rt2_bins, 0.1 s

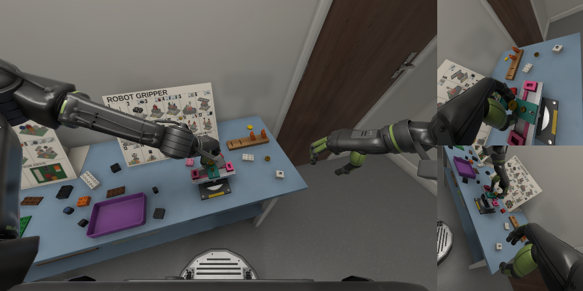R 343 -301 1042, 1 0 -100, 64 77 0, 48, tips 15 16 124, 24 78 125, 7 78 126, -10 40 66, -21 39 59. L 420 30 949, 0 1 -100, -87 50 0, 28, tips 15 -25 124, 24 -68 126, 6 -68 125, -10 -40 66, -21 -39 60. Base. Head 0 49. Camera 100 0 1402, 66 0 -75, 0 -100 0

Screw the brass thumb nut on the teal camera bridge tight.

0 128 127 128 128 128 128 129 128 128 128 128 128 128 128 128 128 128 128 128 128 128 128 128 128 128 129 127 169 180 128 128 128 128 128 128 128 128 128 128 128 128 128 128 128 128 128 128 128 128
